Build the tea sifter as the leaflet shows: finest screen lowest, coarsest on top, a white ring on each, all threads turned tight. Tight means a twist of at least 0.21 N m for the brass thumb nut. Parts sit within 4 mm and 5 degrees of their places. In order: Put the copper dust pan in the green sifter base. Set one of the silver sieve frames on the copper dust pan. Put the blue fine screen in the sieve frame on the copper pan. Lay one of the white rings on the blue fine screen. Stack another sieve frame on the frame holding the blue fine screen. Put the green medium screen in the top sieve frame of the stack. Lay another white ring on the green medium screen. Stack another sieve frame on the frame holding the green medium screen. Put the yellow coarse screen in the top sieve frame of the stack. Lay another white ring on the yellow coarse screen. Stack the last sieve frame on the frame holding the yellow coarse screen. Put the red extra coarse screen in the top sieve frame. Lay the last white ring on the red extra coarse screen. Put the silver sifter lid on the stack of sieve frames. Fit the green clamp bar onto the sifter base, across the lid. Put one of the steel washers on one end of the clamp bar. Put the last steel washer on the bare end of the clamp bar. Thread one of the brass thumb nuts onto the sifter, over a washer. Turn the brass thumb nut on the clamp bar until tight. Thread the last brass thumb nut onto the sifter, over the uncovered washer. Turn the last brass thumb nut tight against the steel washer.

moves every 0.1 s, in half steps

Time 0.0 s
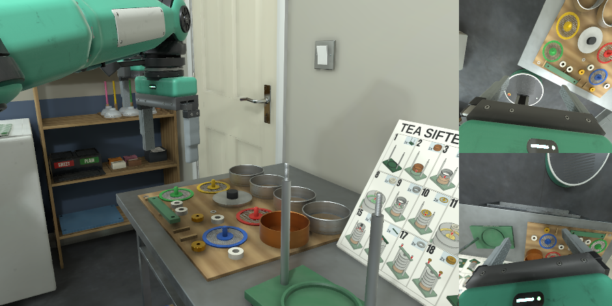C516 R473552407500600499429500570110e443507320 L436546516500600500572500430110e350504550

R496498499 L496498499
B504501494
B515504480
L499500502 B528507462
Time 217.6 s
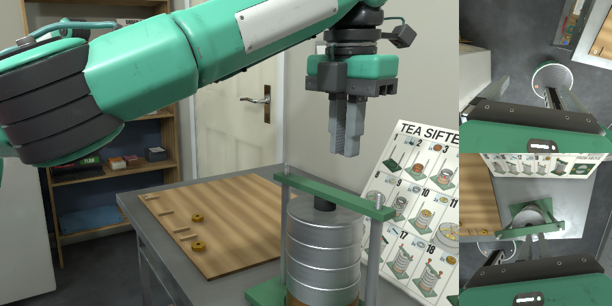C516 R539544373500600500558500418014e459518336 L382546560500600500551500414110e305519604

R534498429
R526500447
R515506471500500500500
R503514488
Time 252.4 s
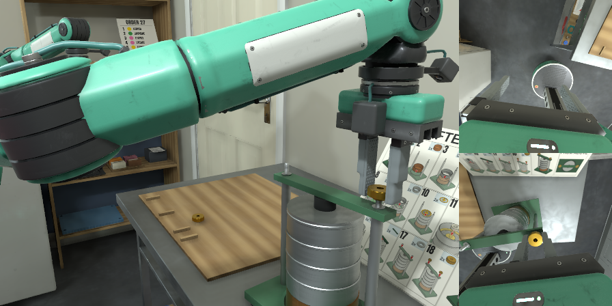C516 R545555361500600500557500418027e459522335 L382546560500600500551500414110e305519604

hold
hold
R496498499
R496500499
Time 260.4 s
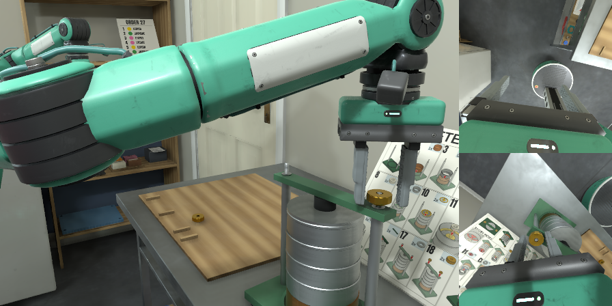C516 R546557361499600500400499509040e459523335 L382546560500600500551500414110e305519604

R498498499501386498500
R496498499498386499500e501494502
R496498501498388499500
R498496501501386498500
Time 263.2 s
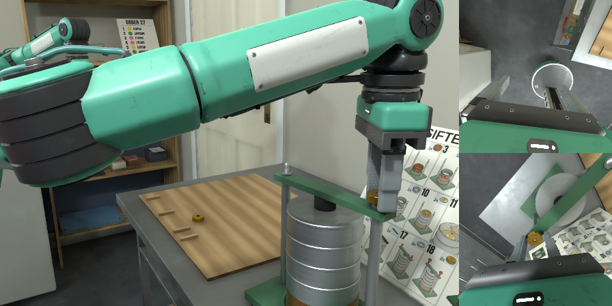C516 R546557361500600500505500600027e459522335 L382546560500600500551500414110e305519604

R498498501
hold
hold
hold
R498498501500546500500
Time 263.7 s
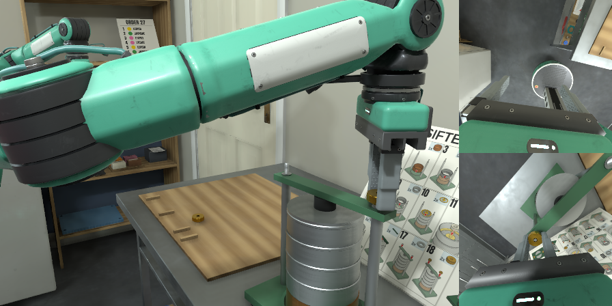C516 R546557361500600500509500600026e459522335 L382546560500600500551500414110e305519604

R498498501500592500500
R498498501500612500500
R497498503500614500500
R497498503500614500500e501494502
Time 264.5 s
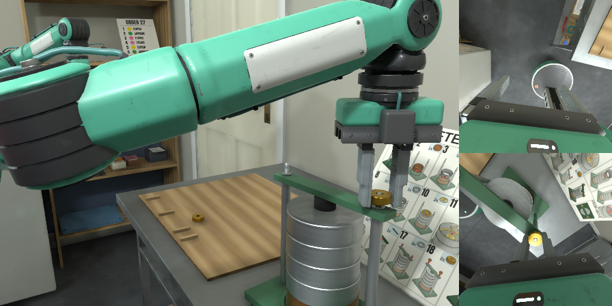C516 R545557360500600499599500484026e459523335 L381546560500600500551500414110e305519604

R501498504502616501500
R503498505500614500500e504494507
R503498505500612500500
R503498505502614499500
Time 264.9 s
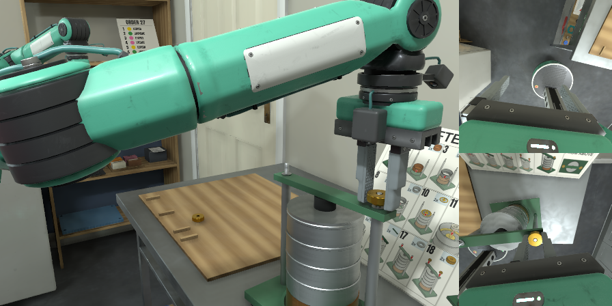C516 R545557361499600499554500416026e459523335 L381546560500600500551500414110e305519604

R505498504501614498500
R505498504501614498500
R506498502501614498500e499494502
R506498502501614498500
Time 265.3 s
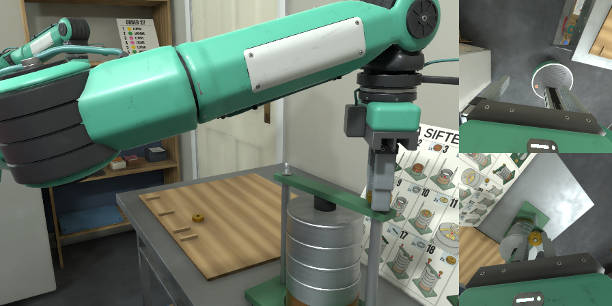C516 R545557361499600500474499404026e459523335 L381546560500600500551500414110e305519604

R506498502501614498500
R504498499501614498500
R504498499501616498500
R504498499501616498500
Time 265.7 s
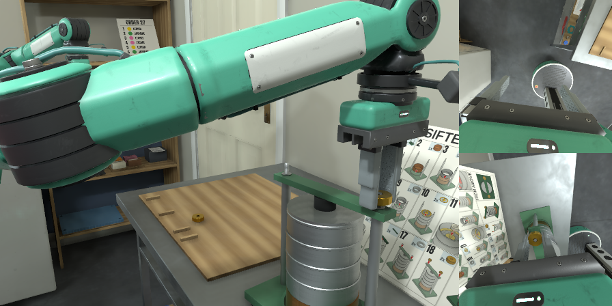C516 R545557361499600500411499455026e459523335 L381546560500600500551500414110e305519604

R504498499501614498500
R502498499500614500500e503492505
R502498499500614500500
R502498499500616500500
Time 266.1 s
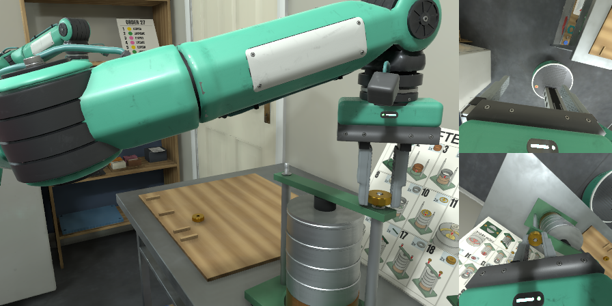C516 R546557361499600500407500536026e459522335 L381546560500600500551500414110e305519604

R501498498500608500500
R501498498500574500500
R498498499500538500514
hold
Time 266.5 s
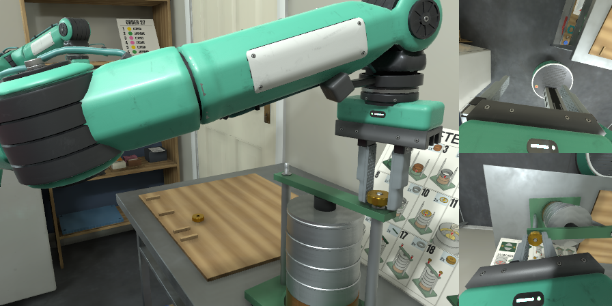C516 R546557361500600500433500574038e459523335 L382546560500600500551500414110e305519604

R498498499500504500500
R498496499
R498496499500492500500
R498496501501454498500
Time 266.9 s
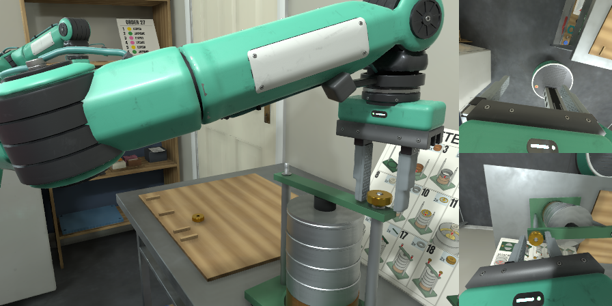C516 R546557361500600500429500570040e460523335 L382546560500600500551500414110e305519604

R496498501501412498500
R496498499500390500500e499494502
R498498499500386500500
R498496501500388500500
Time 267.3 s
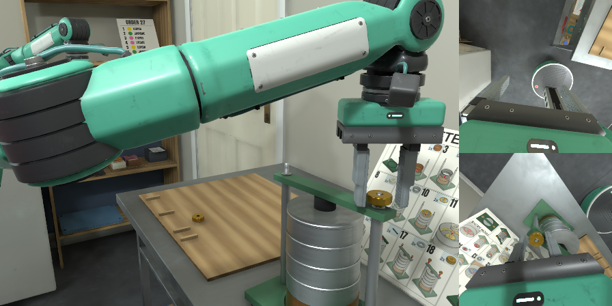C516 R546557361499600500400499499040e459522335 L382546560500600500551500414110e305519604

R498496501499388498500
R498496499499386498500
R496498499500386500500
R496498501500386500500
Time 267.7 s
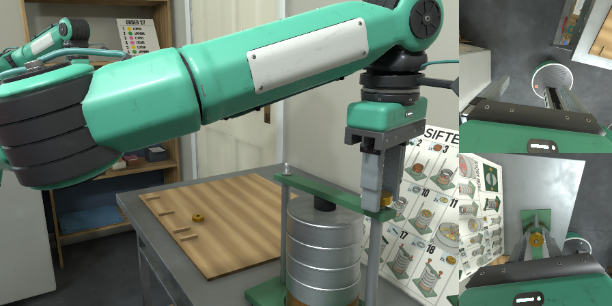C516 R546557361499600500434500425040e459523335 L382546560500600500551500414110e305519604

R498498501501386498500e503492503
R498496499501386498500
R498496499499386498500
R498498501498386499500
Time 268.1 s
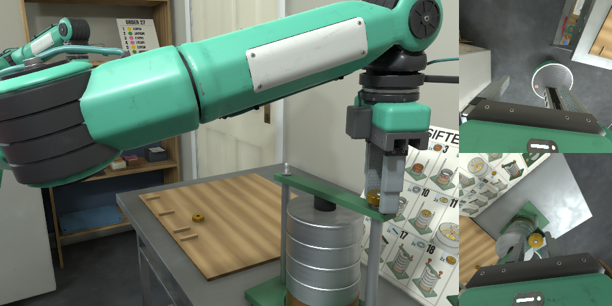C516 R546557361500600500511500401040e459522335 L382546560500600500551500414110e305519604

R498498501500388500500
R498498501500386500500
R496498499500386500500
R496496499500386500500e499494502
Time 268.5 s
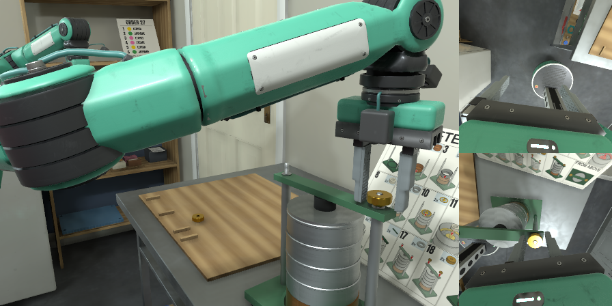C516 R546557361499600500582500442040e459523335 L382546560500600500551500414110e305519604

R498496499501388498500
R498496501501386498500
R498498501500386500500
R498498501500388500500
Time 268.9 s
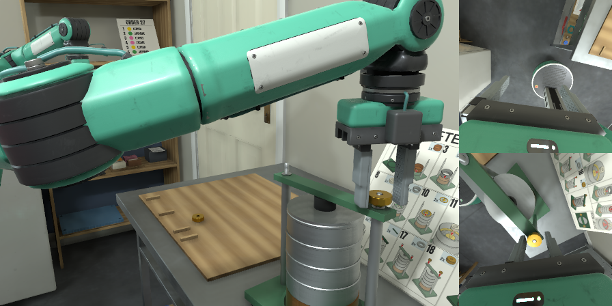C516 R546557361499600500598501521040e459523335 L382546560500600500551500414110e305519604

R498498501498386499500
R496498499499386498500
R496496499501386498500e500494500
R496496499500388500500
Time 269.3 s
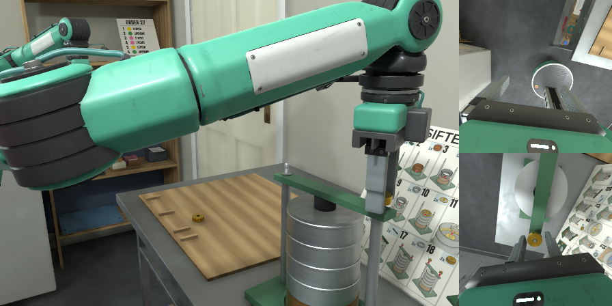C516 R546557361500600500549500587040e459523335 L382546560500600500551500414110e305519604

R498496501500394500500
R498498501500426500500
R498498501500462500500
hold
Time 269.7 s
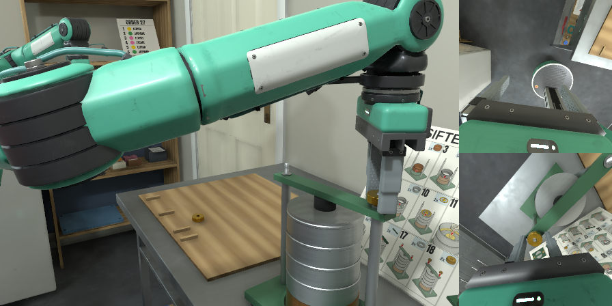C516 R546557361500600500506500600040e459523335 L382546560500600500551500414110e305519604

hold
hold
R498496499500500500460
hold
hold
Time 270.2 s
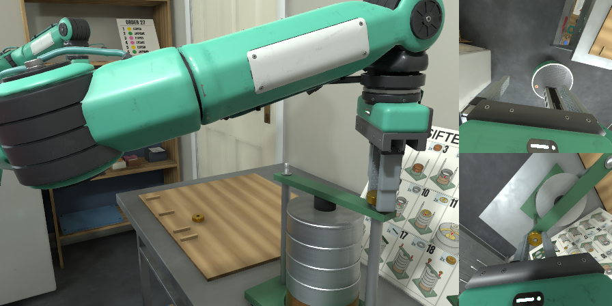C516 R546557361499600500506500600026e459523335 L382546560500600500551500414110e305519604

hold
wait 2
R498498501500546500500
R498498501500592500500
R498498501500610500500
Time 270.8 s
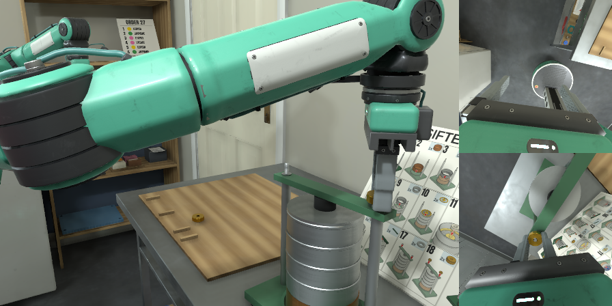C516 R546557361500600500537500593026e459523335 L382546560500600500551500414110e305519604

R497498503500614500500e499494502
R497498503500616500500
R499498504500616500500
R499498504500614500500
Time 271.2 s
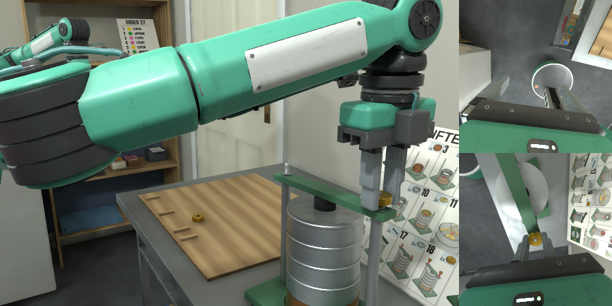C516 R546557360500600500594500535026e459523335 L382546560500600500551500414110e305519604

R499498504500614500500
R501498504502614501500
R501498504502616501500e503494505
R503498505502616501500
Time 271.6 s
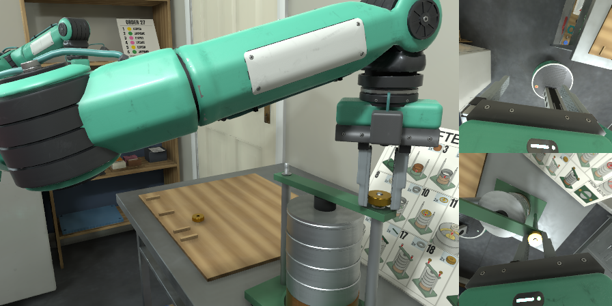C516 R545557360499600500589500454026e459523335 L381546560500600500551500414110e305519604

R503498505500614500500
R503498503500614500500
R503498503501616498500
R505498504501616498500
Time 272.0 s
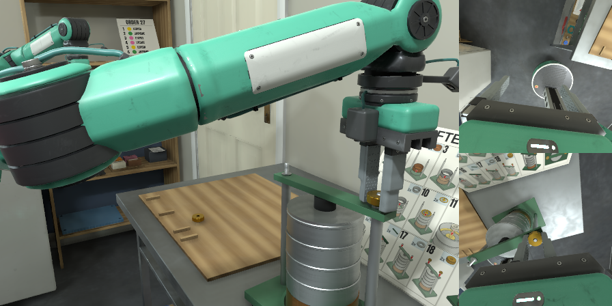C516 R545557361499600500526500403026e459523335 L381546560500600500551500414110e305519604

R505498504501614498500e505494506
R506498502501614498500
R506498502501614498500
R504498499501614498500
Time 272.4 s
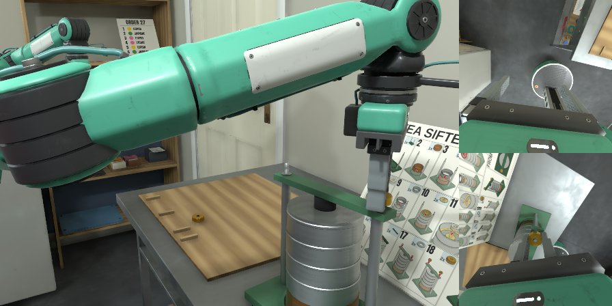C516 R545557361499600500445500416026e459523335 L381546560500600500551500414110e305519604

R504498499500614500500
R504498499500616500500e505492506
R504498499500616500500
R502498499498616499500
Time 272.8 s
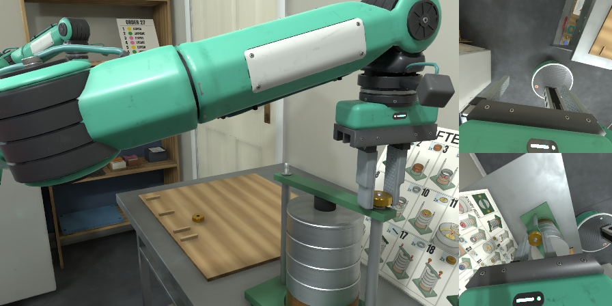C516 R545557361499600500401499484026e459522335 L381546560500600500551500414110e305519604

R502498499500616500500
R501498498500614500500
R501498498500610500500
R501498498500576500500
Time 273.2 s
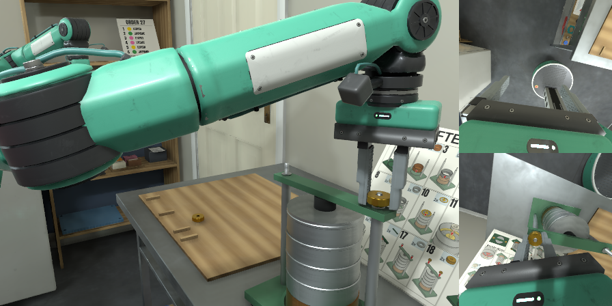C516 R546557361500600500421500561026e459523335 L382546560500600500551500414110e305519604

R500498500500540500514
hold
hold
hold
